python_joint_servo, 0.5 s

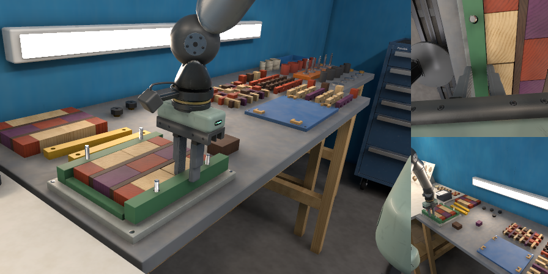R joints -25 34 9 113 -9 34 -50, 440 254 58, 0 0 -100, 100 0 0, 23. Torso joints 514. Base. Camera 100 683 351, 54 -75 -38, -79 -60 7
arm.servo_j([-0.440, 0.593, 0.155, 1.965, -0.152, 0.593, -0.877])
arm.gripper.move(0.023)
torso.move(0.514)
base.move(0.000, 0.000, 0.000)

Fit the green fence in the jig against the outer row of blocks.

arm.servo_j([-0.442, 0.597, 0.153, 1.965, -0.154, 0.588, -0.874])
arm.gripper.move(0.038)
